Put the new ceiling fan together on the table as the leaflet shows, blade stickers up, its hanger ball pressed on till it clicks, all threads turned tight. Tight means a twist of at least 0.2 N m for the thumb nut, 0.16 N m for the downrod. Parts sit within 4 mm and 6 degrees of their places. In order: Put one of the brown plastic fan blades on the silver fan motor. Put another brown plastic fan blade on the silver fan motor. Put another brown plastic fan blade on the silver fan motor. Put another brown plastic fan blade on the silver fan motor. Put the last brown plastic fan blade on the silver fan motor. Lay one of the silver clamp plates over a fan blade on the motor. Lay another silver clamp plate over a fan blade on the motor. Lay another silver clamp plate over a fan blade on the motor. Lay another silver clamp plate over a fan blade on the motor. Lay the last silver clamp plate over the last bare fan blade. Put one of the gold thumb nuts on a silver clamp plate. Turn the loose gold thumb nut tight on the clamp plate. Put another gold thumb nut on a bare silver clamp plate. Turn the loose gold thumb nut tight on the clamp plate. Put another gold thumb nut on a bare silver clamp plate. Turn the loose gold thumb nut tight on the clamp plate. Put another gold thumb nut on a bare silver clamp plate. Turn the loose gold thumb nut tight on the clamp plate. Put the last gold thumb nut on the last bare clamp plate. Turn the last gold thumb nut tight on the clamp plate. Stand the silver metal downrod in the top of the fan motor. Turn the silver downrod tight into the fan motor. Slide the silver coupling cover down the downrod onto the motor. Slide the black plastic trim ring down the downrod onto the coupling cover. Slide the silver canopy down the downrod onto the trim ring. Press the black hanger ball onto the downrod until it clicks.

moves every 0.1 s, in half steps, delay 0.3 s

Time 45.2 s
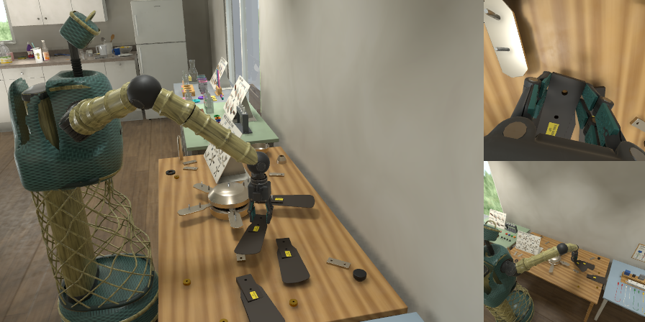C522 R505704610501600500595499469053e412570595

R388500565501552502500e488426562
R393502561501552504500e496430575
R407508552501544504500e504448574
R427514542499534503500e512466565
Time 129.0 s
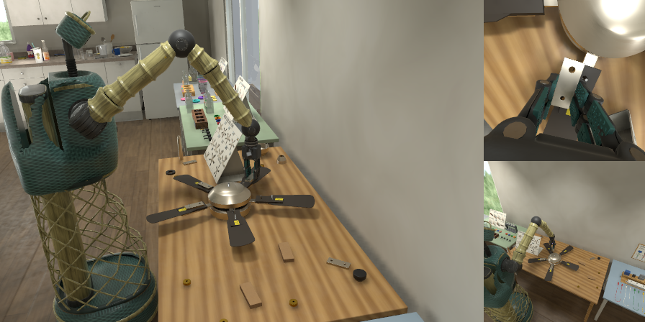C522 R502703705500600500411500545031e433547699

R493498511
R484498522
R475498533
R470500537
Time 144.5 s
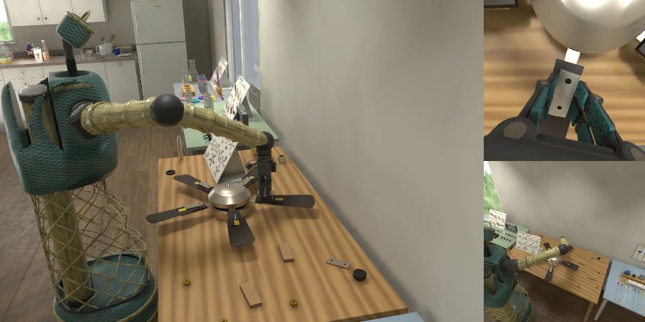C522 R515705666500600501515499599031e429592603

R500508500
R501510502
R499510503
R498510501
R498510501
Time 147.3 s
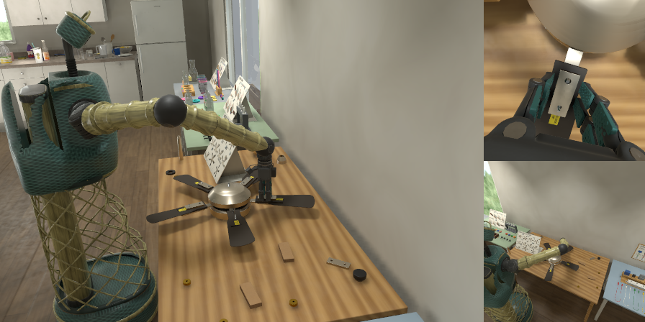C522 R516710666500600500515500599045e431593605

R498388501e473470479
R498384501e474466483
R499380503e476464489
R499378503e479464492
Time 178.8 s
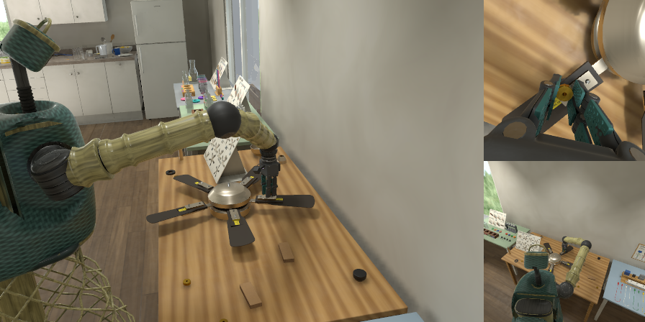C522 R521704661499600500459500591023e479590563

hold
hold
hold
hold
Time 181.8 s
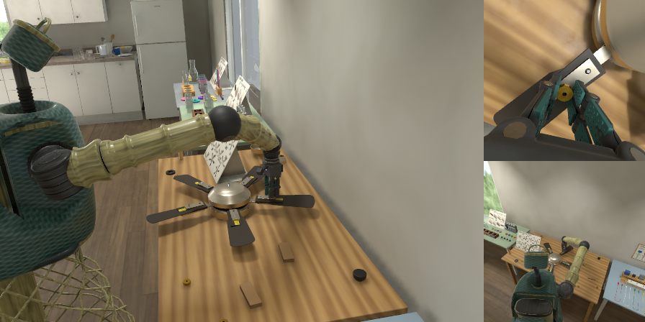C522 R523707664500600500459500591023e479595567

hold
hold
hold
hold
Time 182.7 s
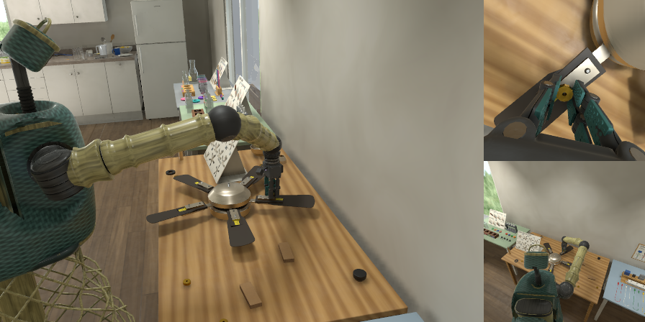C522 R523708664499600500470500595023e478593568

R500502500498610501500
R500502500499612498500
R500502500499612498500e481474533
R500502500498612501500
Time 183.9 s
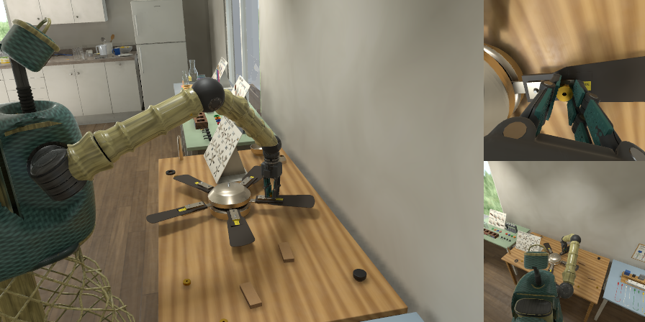C522 R523708664500600500582500442023e466576589

R501502502500612500500
R501502502499612498500
R501502502499610498500
R501502502499612498500
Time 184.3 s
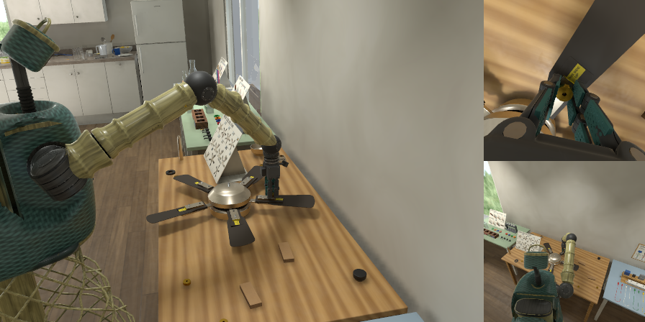C522 R523708664500600500511500401023e459572599

R500502500499612498500e467502548
R500502500499610498500
R500502500499610498500
R500502500499612498500
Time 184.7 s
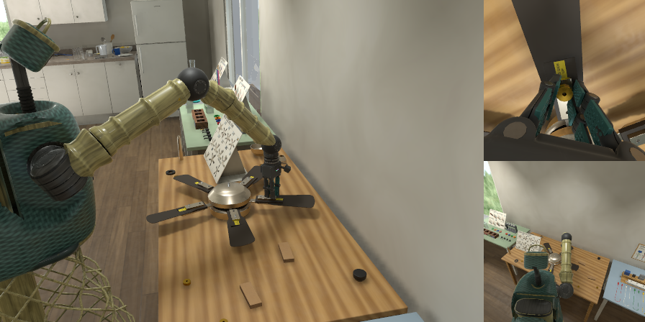C522 R523708664500600500433500426023e451571610

R498502501500612500500
R498502501500612500500
R498504501497612499500
R498502501497584499500
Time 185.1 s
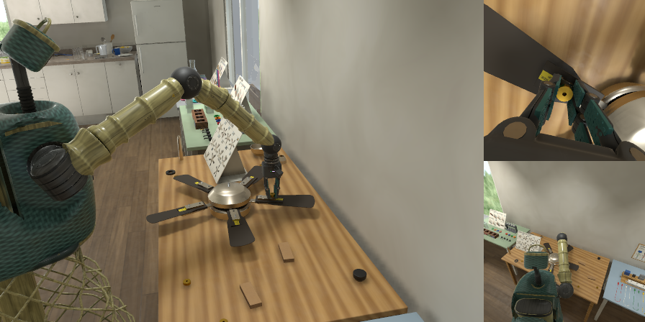C522 R523708664500600500400500499023e444572620

R498502501500538500500
R498502501500508500500
hold
R500500500
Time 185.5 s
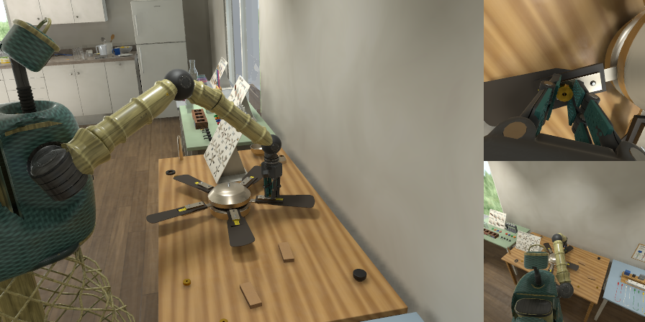C522 R523708664500600500427500569023e436575629

hold
hold
hold
hold
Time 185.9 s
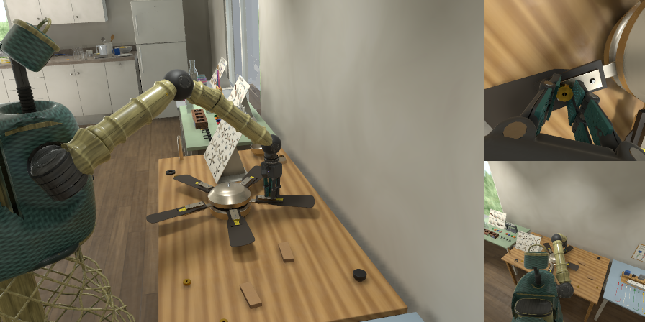C522 R523708664500600500430500571023e436575629

R498500501500500500512
R498502501
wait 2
R500500500500478500500
R500500500500434500500
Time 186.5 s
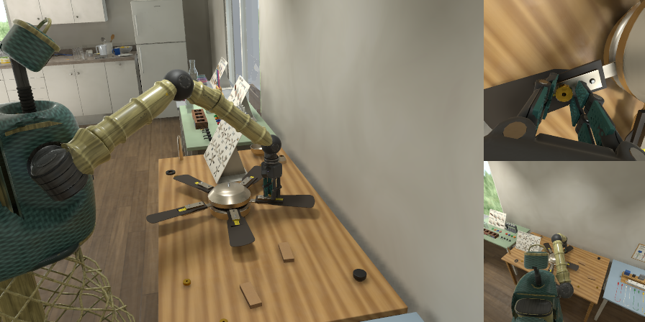C522 R523708664500600500430500571036e436575629

R500498500500400500500
R500498500500388500500
R500500500500388500500
R500500500500388500500
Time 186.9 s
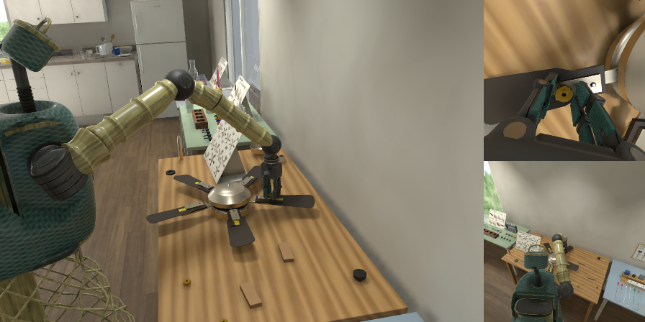C522 R523709664500600500416500554035e438575627

R500498500500386500500
R500498500501388502500e541494445
R500498500501388502500
R500500500500386500500
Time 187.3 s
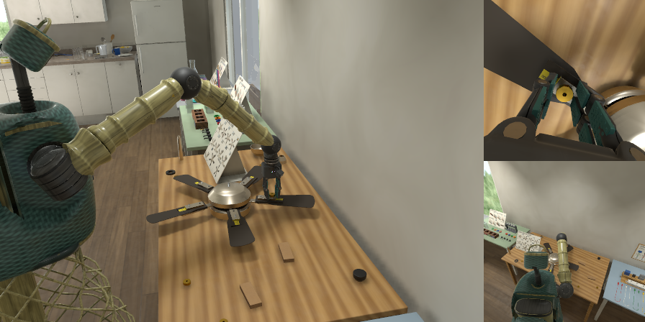C522 R523709664500600500404500473035e445572618

R500500500500388500500
R498498501500388500500
R500498500500388500500e538510448
R499500498500386500500
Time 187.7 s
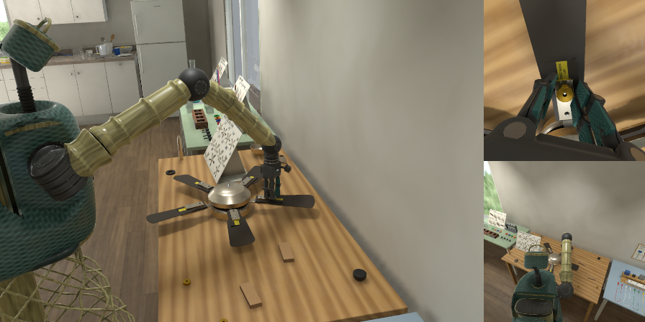C522 R523708664500600500457500410035e453571607

R501502497500386500500
R498502501500388500500
R498500501498388501500
R500498500498388501500e530524455
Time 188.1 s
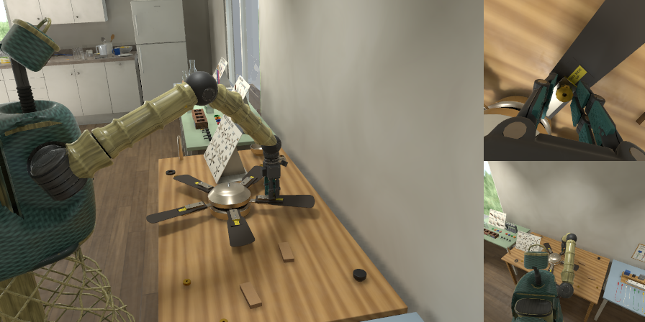C522 R523708664500600500539500408035e461573596

R500498500501386502500
R500500500501386502500
R500500500500388500500
R500500500500388500500
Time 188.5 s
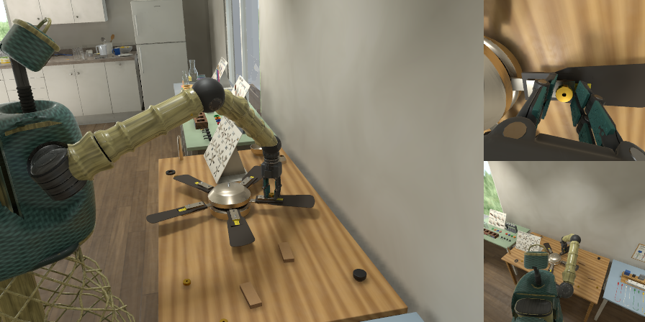C522 R523708664500600499595499469035e467577587

R498500501500388500500e523532461
R500500500500390500500
R499500498500410500479
R498500501501452502500
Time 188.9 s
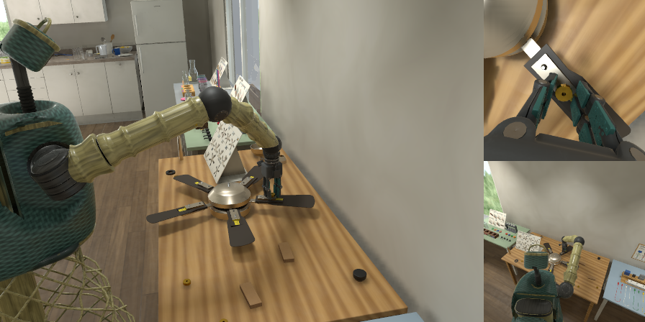C522 R523708664500600499586501551035e472583579

R499498503501484502500
hold
R501498502500518500500
R501500502500562500500
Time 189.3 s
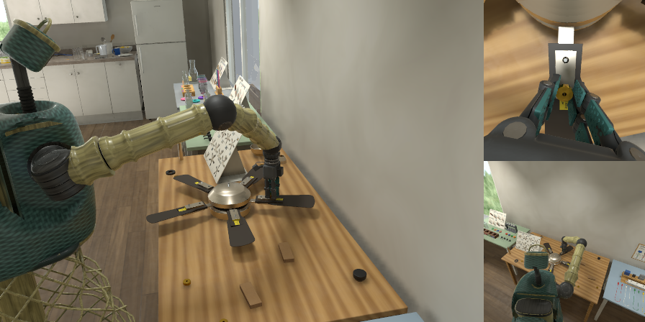C522 R523708664500600499540501592024e475587574

R501500502501598497500
R501500502499612498500e481472527
R501500502500614500500
R501500502499618498500
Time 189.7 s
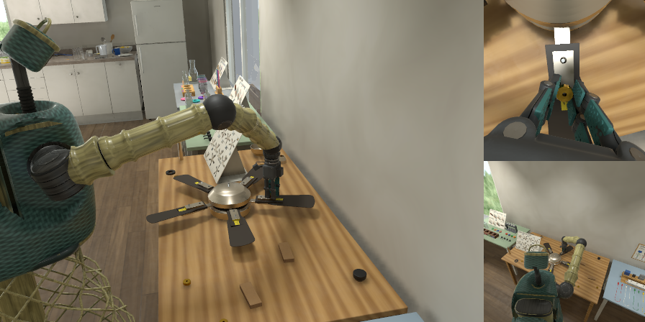C522 R523708664499600499555501583023e475586575

R501500502499620498500
R501500502499618498500
R501500502499618498500e471476543
R501500502499618498500
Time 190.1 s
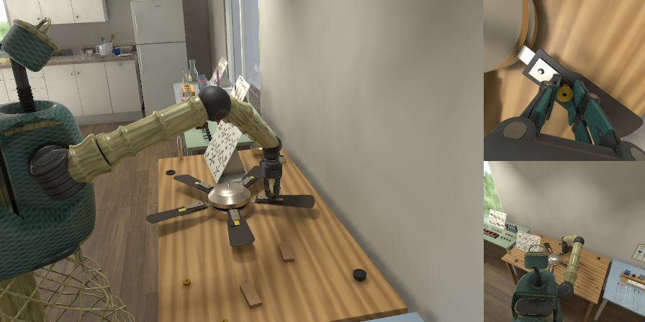C522 R523708664499600500599501514023e471581582

R501500502499620498500
R501500502499620498500
R501500502500620500500
R501500502500618500500
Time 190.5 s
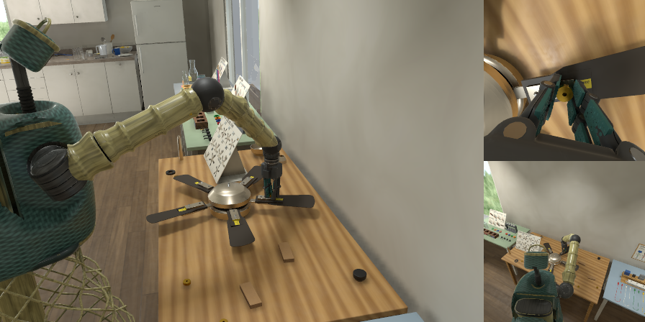C522 R523709664499600500574500433023e465575591

R501500502497618499500e464492551
R501500502497618499500
R501500502500618500500
R501500502500618500500
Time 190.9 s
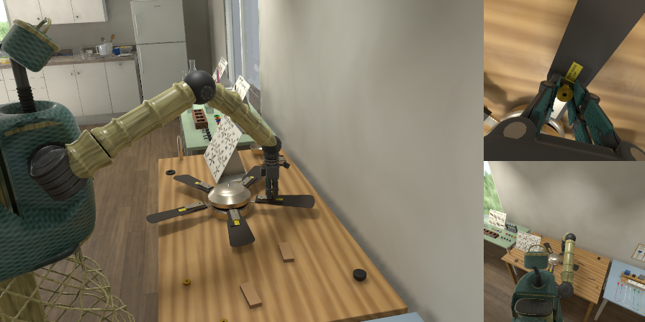C522 R523709664499600500495500400023e457572602

R500500500498618501500
R500500500498618501500
R500500500498616501500
R498500501498616501500
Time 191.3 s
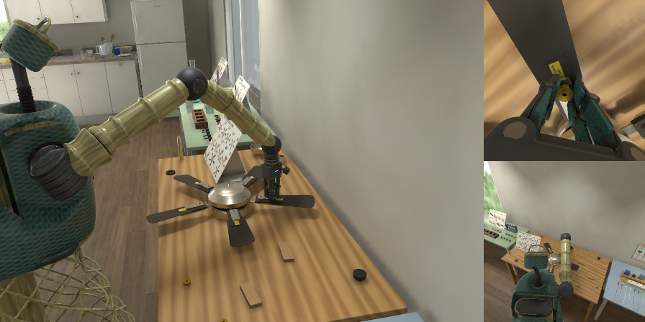C522 R523709664500600500420500440023e450571612

R498500501498618501500e464516545
R498500501500616500500
R498500501500606500500
R498500501500564500500
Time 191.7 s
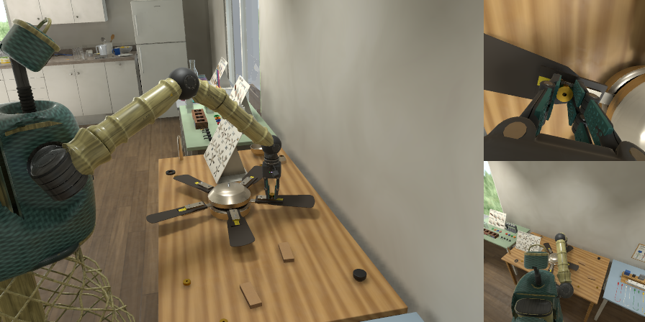C522 R523709664500600500403500524023e441573623

R498500501500520500500
hold
hold
R498500501500500500511
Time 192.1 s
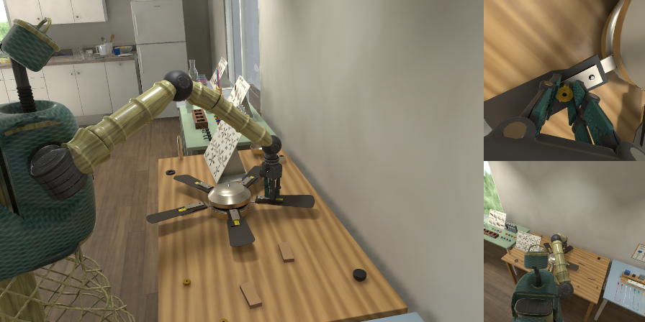C522 R523709664500600500443500582023e435576630

hold
hold
R500500500
R500500500500488500500
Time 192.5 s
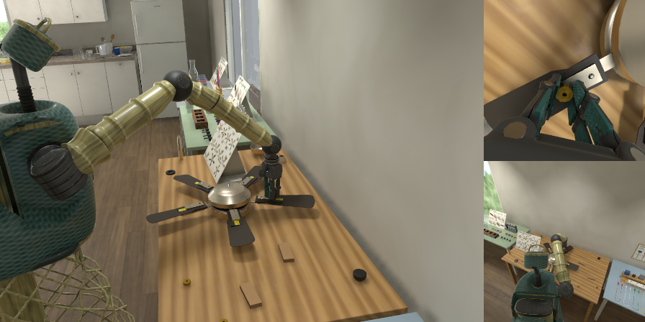C522 R523709664500600500444500583026e435576631

R500500500498446501500
R500498500500404500500
R502498499500386500500
R502498499500386500500
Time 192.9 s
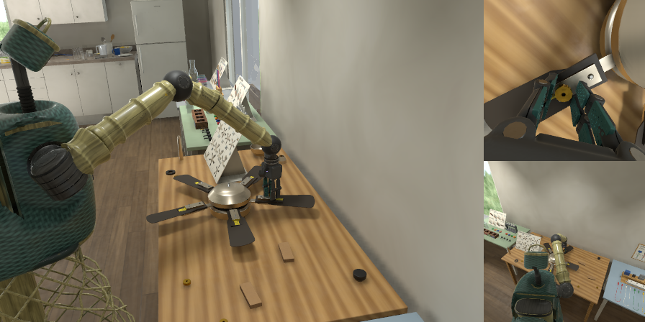C522 R523709664500600500441500581034e435576630

R498500501500386500500
R498500501500384500500e542488447
R500498500501384502500
R501498497501384502500
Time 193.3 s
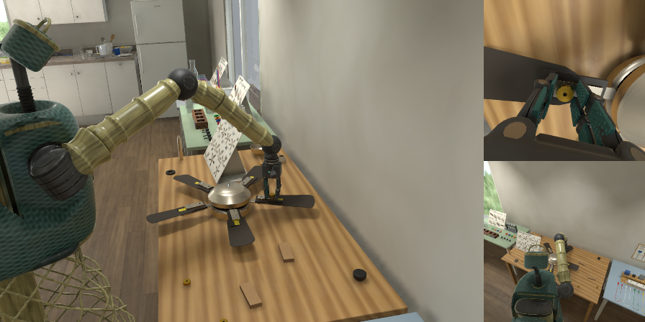C522 R523709664500600499401500516034e441573623

R500498500500384500500
R498500501500386500500
R500498500500386500500
R500500500501384502500
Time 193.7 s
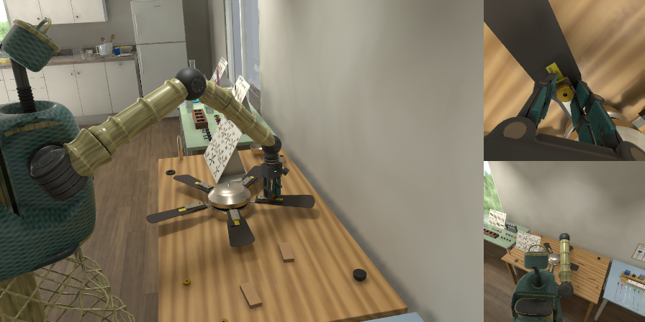C522 R523709664500600500424500435034e450571612

R500500500501386502500e539512446
R500500500500386500500
R500500500500384500500
R497500499500384500500
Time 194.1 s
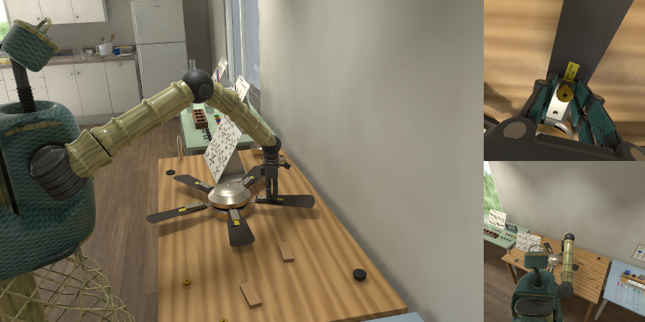C522 R523709664500600500502500400034e457572602

R500500500500386500500e532522450
R500500500500384500500
R499500498500384500500
R500500500500386500500
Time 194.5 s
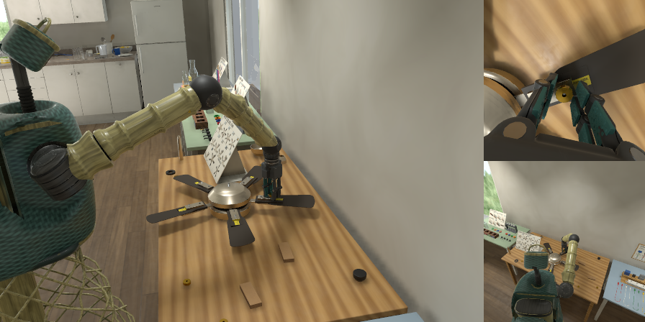C522 R523709664500600500577500436034e465575591

R500500500500386500500
R500500500500390500500e524532463
R498500501500390500500
R500500500500396500479
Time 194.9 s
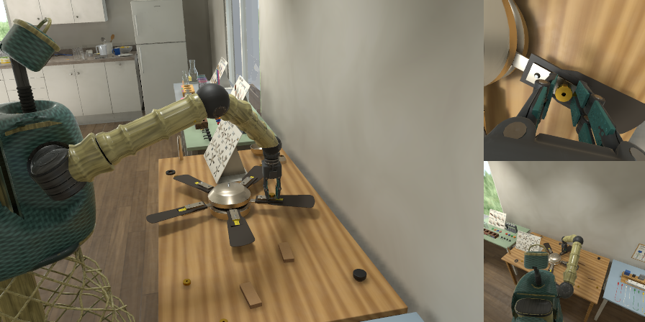C522 R523709664500600500598500518034e471580582

R500500500500432500500
hold
R500500500500496500500
R500500500500506500500
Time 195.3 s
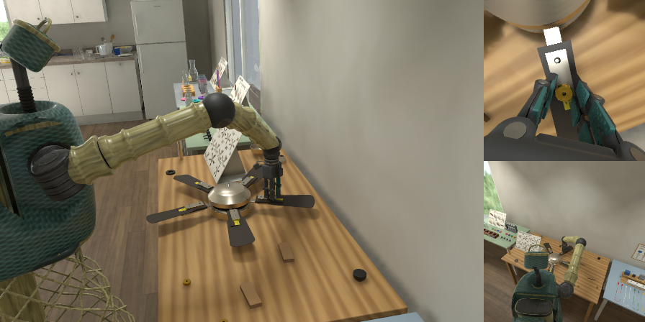C522 R523709664500600500554500584030e475586575

R500500500500544500500
R501500502500586500500e490484520
R501500502500606500500
R501500502500610500500
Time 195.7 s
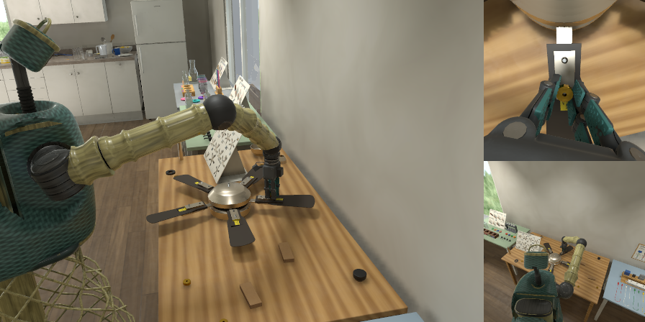C522 R523709664500600500545500589023e475587574

R501500502500614500500
R501500502500618500500
R501500502500618500500e475476539
R501500502500616500500
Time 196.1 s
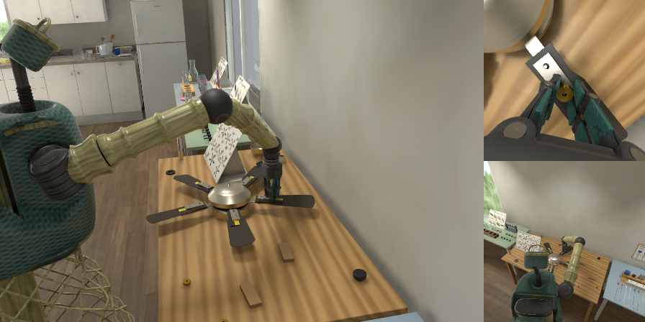C522 R523709664500600500592500539023e472582579

R501500502500618500500
R501500502500618500500
R501500502500616500500e469484548
R501500502498616501500
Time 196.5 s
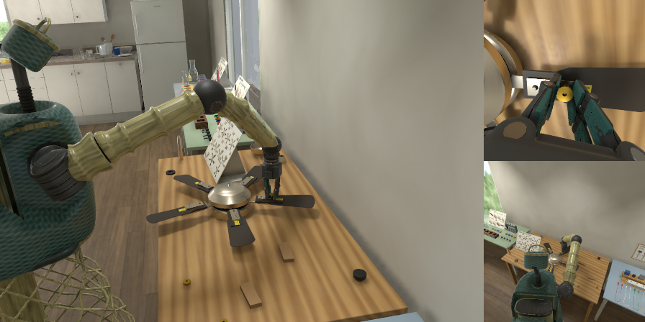C522 R523709664500600500589500455023e467577588

R501500502498618501500
R501500502499620498500e466490551
R501500502499618498500
R500500500497616499500
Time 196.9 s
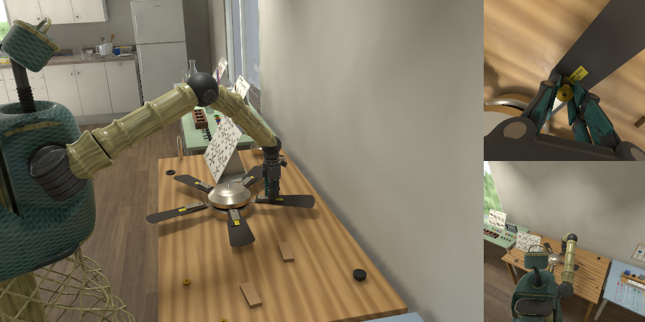C522 R523709664499600500523500403023e460573598

R500500500498616501500
R500500500498616501500
R500500500498616501500
R500500500498616501500
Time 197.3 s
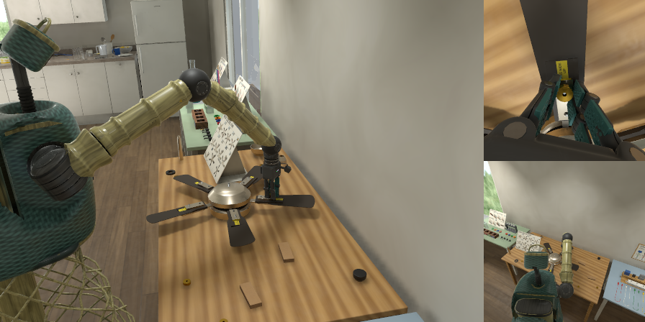C522 R523709664500600500439500420023e452571609

R500500500498616501500e464512545
R498500501498616501500
R498500501498616501500
R498500501498614501500
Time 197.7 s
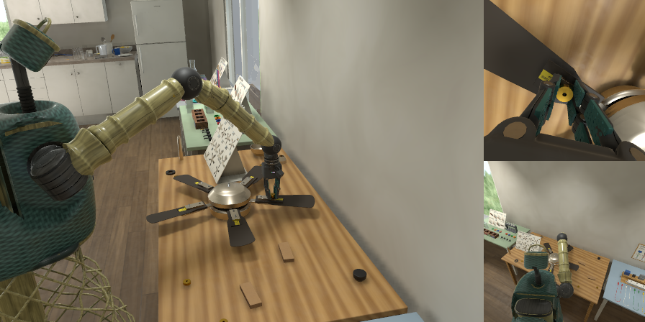C522 R523709664500600500400500495023e444572619

R498500501498580501500
R498500501500534500500
hold
hold
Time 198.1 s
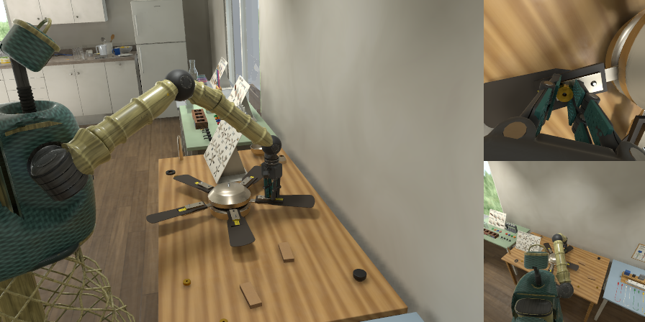C522 R523709664500600500432500573023e436576629

R498500501500498500511
hold
hold
hold
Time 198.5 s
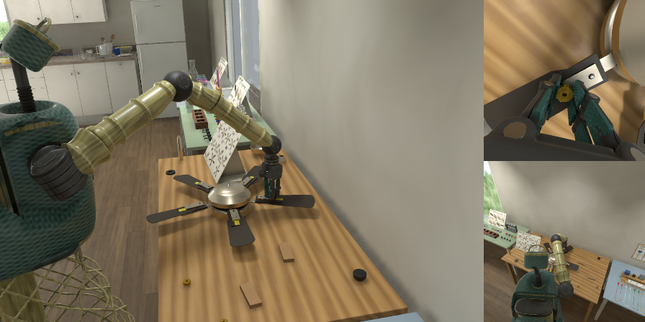C522 R523709664500600500444500583023e435577631

R500500500500486500500
R500500500498444501500
R500500500500404500500
R501500497500388500500
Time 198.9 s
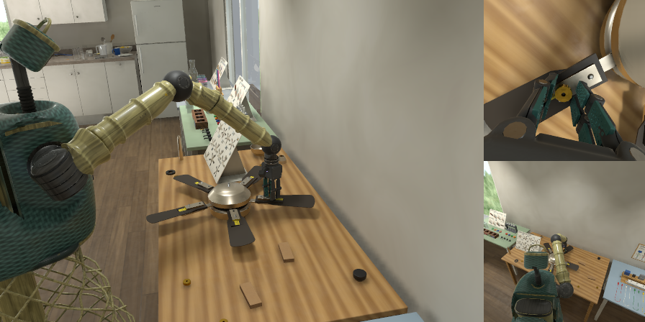C522 R523709664500600500443500582034e435577631

R501500497500386500500e541482449
R500500500500386500500
R500500500500386500500
R500500500500388500500
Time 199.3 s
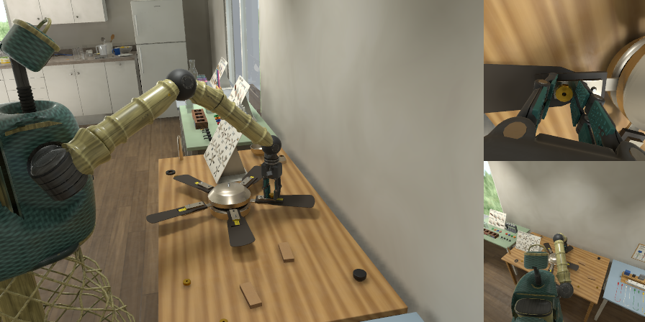C522 R523709664500600499407500536034e440574625

R500500500501388502500
R500500500501388502500
R500500500500386500500
R500498500500388500500
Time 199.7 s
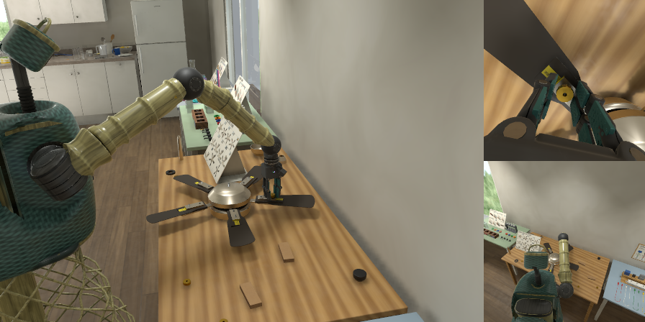C522 R523709664500600499412500453034e448572614

R500498500500388500500e538508448
R500500500500386500500
R499500498500386500500
R498500501500388500500
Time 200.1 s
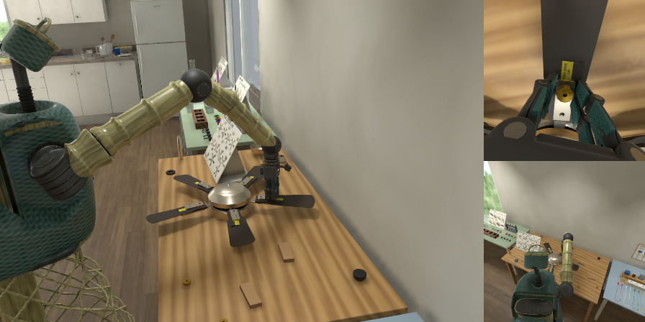C522 R523709664500600499477499403034e456572604

R498500501500388500500
R500500500500386500500e534524454
R502500499500388500500
R500500500498386501500
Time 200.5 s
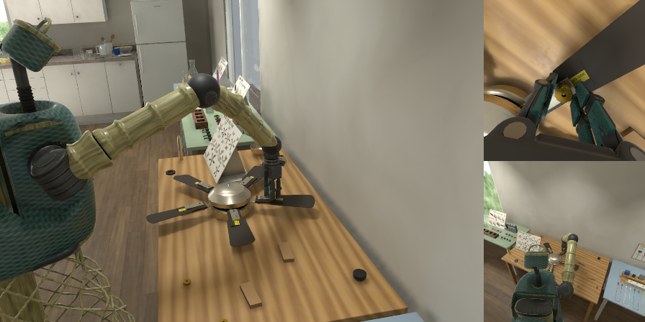C522 R523709664500600500559500419034e463574594

R498500501498386501500e527528458
R498500501501386502500
R499500498501390502500
R500500500500390500500
